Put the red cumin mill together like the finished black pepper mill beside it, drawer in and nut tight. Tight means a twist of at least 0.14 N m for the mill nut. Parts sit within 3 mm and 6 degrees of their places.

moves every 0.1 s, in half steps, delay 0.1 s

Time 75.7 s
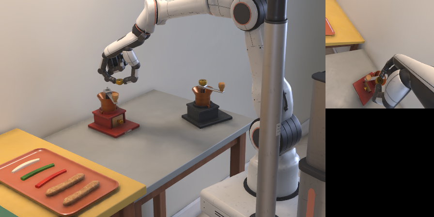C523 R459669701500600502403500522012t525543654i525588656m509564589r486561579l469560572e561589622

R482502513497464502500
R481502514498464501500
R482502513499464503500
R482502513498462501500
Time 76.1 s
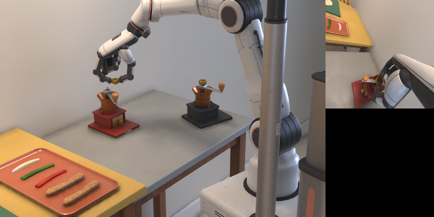C523 R454669704500600502400500495012t525543654i525588656m509564589r486561579l469560572e554593632

R483504515498462501500
R483506515500464500500
R484510519500468500500
R479514527498476501500
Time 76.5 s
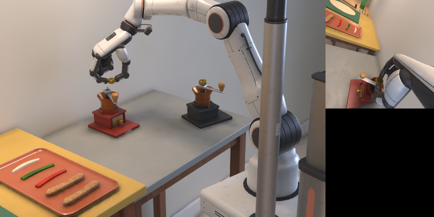C523 R450671708499600502406500467012t525543654i525588656m509564589r486561579l469560572e546601643

R482514525497486499500
hold
hold
R503496498
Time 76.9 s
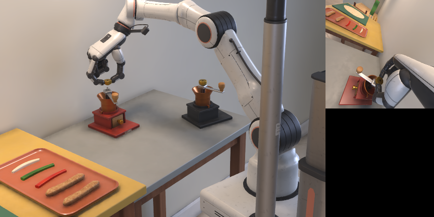C523 R446674712500600501411500455012t525543654i525588656m509564589r486561579l469560572e539609651

hold
R500504500
R500512500
R500516500
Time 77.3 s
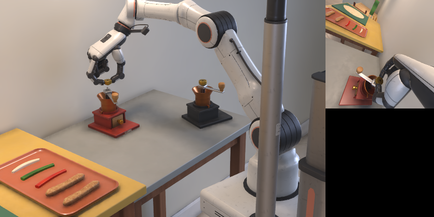C523 R446673712499600501411500455012t525543654i525588656m509564589r486561579l469560572e539609651

R502514499
R502512499503502501500
R503512498503508501500
R504506500500514500500
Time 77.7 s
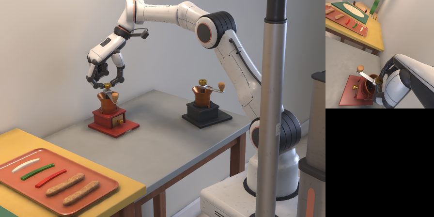C523 R446677712499600501410500456012t525543654i525588656m509564589r486561579l469560572e539609651

R504500500500524500500
R504500500500528500500
R504500500501528502500
R504500500501522502500
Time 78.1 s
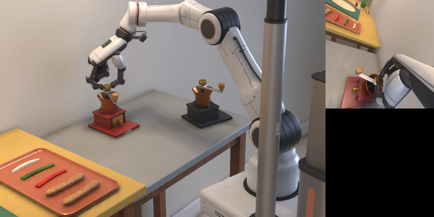C523 R446678712500600501404500471011t524543654i525588656m509564589r486561579l469560572e542605647

hold
hold
hold
Rt501506498i501494498
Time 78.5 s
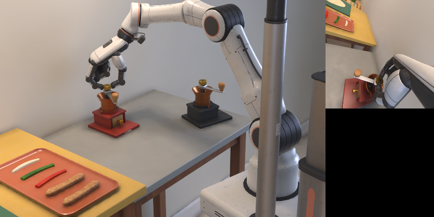C523 R446678712499600501402499480011t524543654i525588656m509564589r486561579l469560572e544603644

Rt499500500i500499500
Rt500499500i500501500
Rt500498500i500501500
Rt500498500i500502500
Rt500497500i500502500
Rt500492501i499509500m500498506r500500504l501498505
R502498499t498488508i497514506m500497510r500498505l500498504
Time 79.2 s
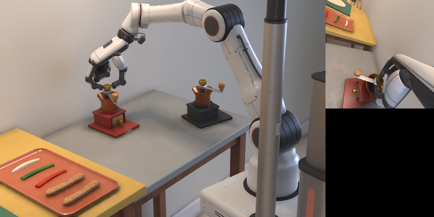C523 R446679712499600501402500480016t523540654i525591657m509564589r486561579l469560572e544603644

Rt496487515i497517516m500499512r500497510l501497508
Rt498488518i498510518m499500509l500499505
Rt502490513m499501506r499500505l500500504
Rt501495507i500504506r500500503l500500502
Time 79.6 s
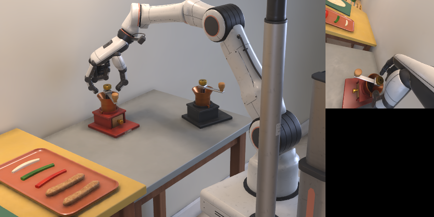C523 R446679712499600501402499480041t520524670i521611673m509562602r486557589l469556580e544603644

Rt501498502i500504502m500500502r500500503l501500502
Rt502500500l501500502
Rt502499500l501500502
Rt499499500l500499502
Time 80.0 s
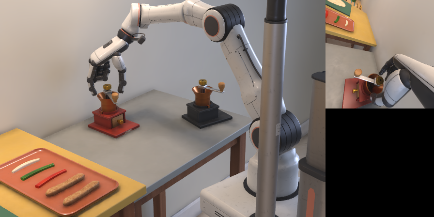C523 R446679712499600501402499480047t523519676i521614678m508562605r486558593l469557583e544603644

Rr500499501
hold
Rl501500500
R502494499
R504490500
R506486499
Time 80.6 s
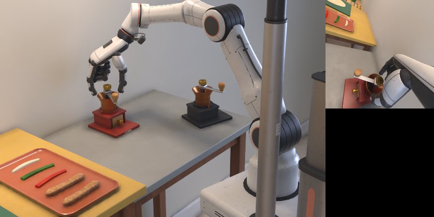C523 R446678712499600501402499480048t522518676i521614678m509562605r486557594l470556584e544602644

R507484500
R509482499
R511484498
R512486500
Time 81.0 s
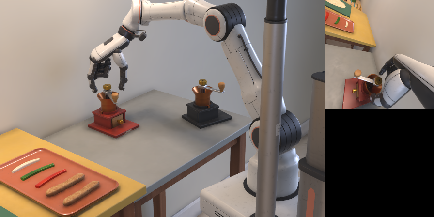C523 R447676712499600501402499480048t522518676i521614678m509562605r486557594l470556584e545602644

R512488500
R513490499
R515494498
R513498499
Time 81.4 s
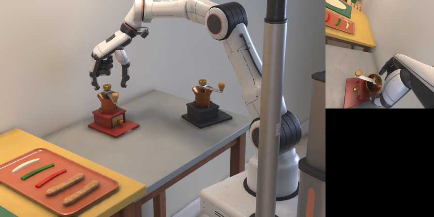C523 R449673712499600501402499480048t522518676i521614678m509562605r486557594l470556584e546601643

R512500500
R509500499
R506498499
hold
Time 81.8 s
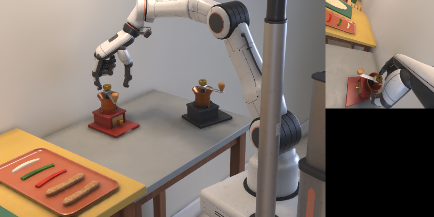C523 R451673712499600501402499480048t522518676i521614678m509562605r486557594l470556584e547600642

hold
R508498502
R513498506501502497500
R517496520
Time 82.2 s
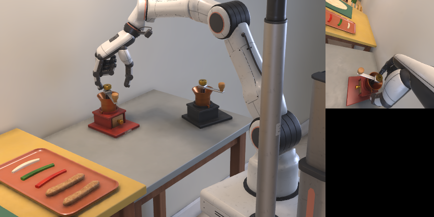C523 R453673713499600501402500480049t522518676i521615678m509562605r486557594l470556584e547600642

R518496533
R530500531i500496500
R543500516i500494500
R542498488i501493500
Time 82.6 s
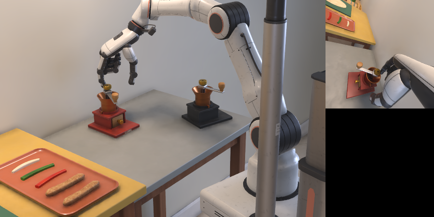C523 R457673718500600501402500481051t522518676i520620678m509562605r486557594l470556584e548601645

R534498468i502491500
R514498454
R493498446i503499501
R472500461i502505501
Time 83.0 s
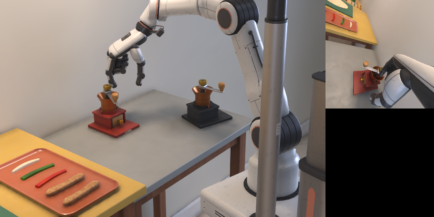C523 R463673713500600502402500482044t521518676i521605677m509562605r486557594l470556584e553596639

R462502483i501509501
R460502508i500513501
R468502531i498514501
R487500548i498513500
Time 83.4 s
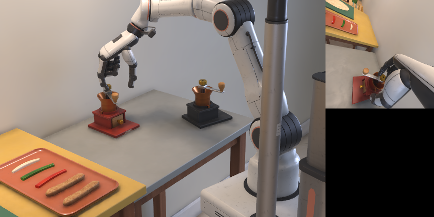C523 R455673710501600501402501480048t522518677i525613678m509562605r486557594l470556584e550597639

R510500548i497504500
R529498532i498500500
R541498513i498497500
R538498486i499495500
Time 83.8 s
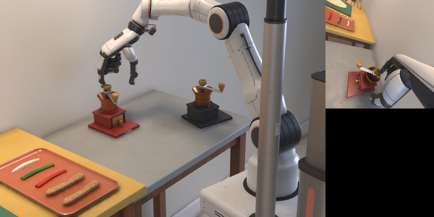C523 R457673718500600501402501481053t521518676i521623678m509562605r486557594l470556584e548601645

R532498469i501491500
R515498451498498501500i504489500
R495498442i504488500
R478504448i505486500
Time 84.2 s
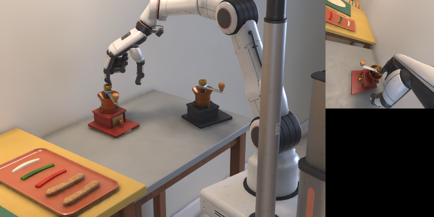C523 R462672715498600503401499485053t521518676i517623677m509562605r486557594l470556584e553596639

R466510464i506486500
R463516490i506485500
R470514509i506486500
R489508523i506490500
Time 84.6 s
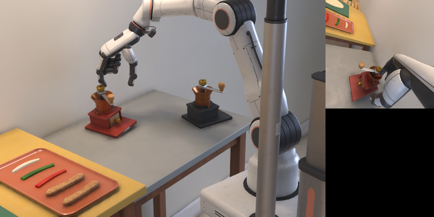C523 R455672713499600502401499485046t521518676i520609677m509562605r486557594l470556584e551597639

R505504527i504501501
R521500520i503507502
R535498507i501509502
R538498489i500507501
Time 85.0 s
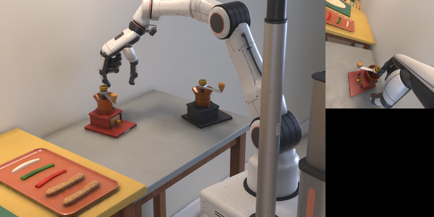C523 R456673718500600501402500482044t522518677i525606678m509562605r486557594l470556584e548601644

R532498471i497506500
R513498457
R495498456i497502499
R476498468
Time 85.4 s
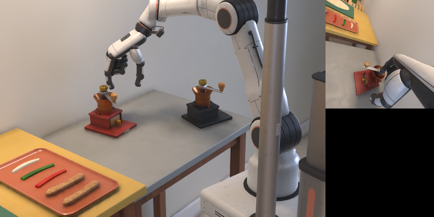C523 R462673711499600501402500481048t521518676i522614678m509562605r486557594l470556584e553596639

R465498489
R461500510
R467500527i499513501
R472502524i497520502
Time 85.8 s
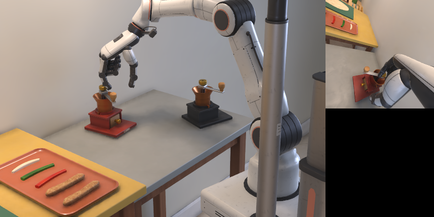C523 R456672710500600501402500480041t521518676i524600676m509562605r486557594l470556584e550597639

R478506511i496522501
R485510502i496525501
Ri496526500
Ri495524500
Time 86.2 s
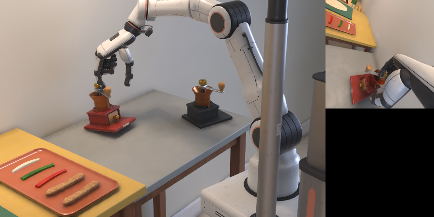C523 R452672711499600501402499480046t522518677i523610678m509562605r486557594l470556584e548600642

R497504507i495519499
Ri495512499
Ri497498500
Ri502487501
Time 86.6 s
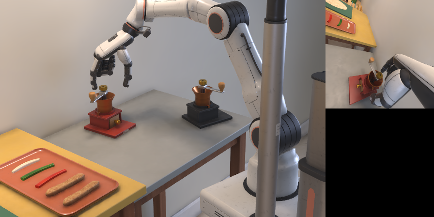C523 R451673712500600501402500480057t521518676i518631677m509562605r486557594l470556584e547600642

Ri503486501
Ri503489500
R504498500i502490500
Ri502489500
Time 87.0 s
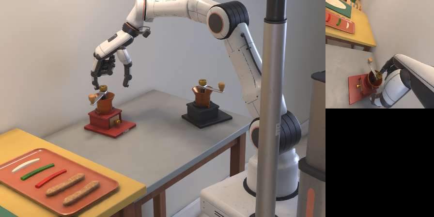C523 R451673712500600501402500481052t521518676i520622678m509562605r486557594l470556584e547600642

Ri502488500
Ri502486500
Ri503485500
Ri503484499
Ri503483499
Ri502482499
Ri502481499
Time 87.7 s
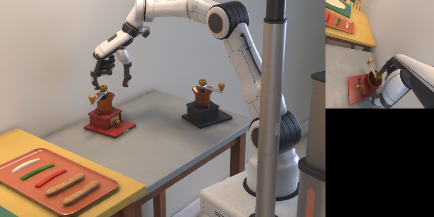C523 R451673712500600501402500481052t521518676i521621678m509562605r486557594l470556584e547600642

R509498499t500501500i502491500
R502498499t500504496i501497500
R493498497t501509488i501499500
R485500495t501511481i500499500
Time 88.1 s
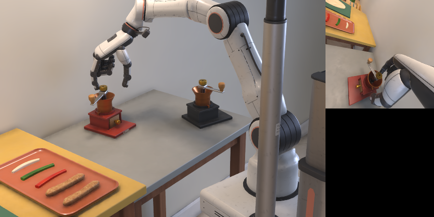C523 R450673712500600501402500481050t522520676i521620678m509562605r486557594l470556584e547600642

R480502494t500505488
R478508495t501503491
R481510495t501507495
R485512495t501510495i500497500r500500499
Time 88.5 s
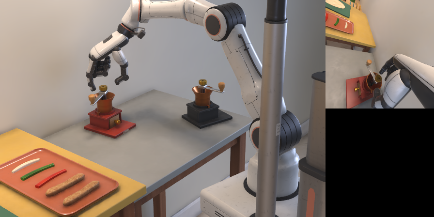C523 R446674711500600501402500481039t523530658i521619678m509562605r486557594l470556584e544602643

R489512497t501510497i501492500m500500497r500501497l500500498
R492510498t500497500i500496500m500500501r500501500l500500501
R496512498i500493492m500500501r500500501l500500501
R501510497i500490482
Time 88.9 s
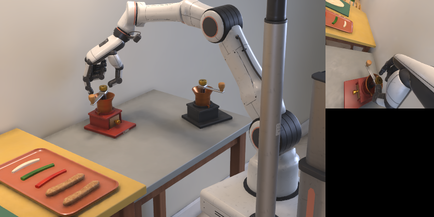C523 R443677711500600501402500481026t524540654i522613678m509562604r486557592l470556583e542603644

R502508499i502489480
Ri502490488
Ri501497496
Ri501496500
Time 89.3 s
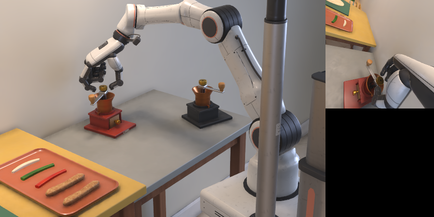C523 R443679711500600501402500481026t524534655i523601658m509562605r486557594l470556585e542603644

Rt500501500i500497500
Rt500502500i500497500
Rt500503499i500498499
Rt500502500i500498500
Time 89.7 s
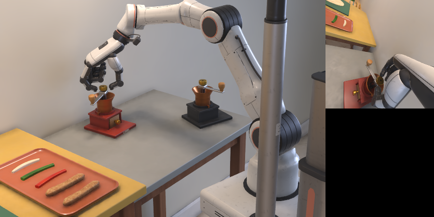C523 R443679711500600501402500481022t524536654i524596657m509562605r486557594l470556585e542603644

R502498499500502500500t501505500i501495500
hold
R503498498502504499500t501504500i501495500
Ri500495500
R503496501500504500500t500502500i500498500
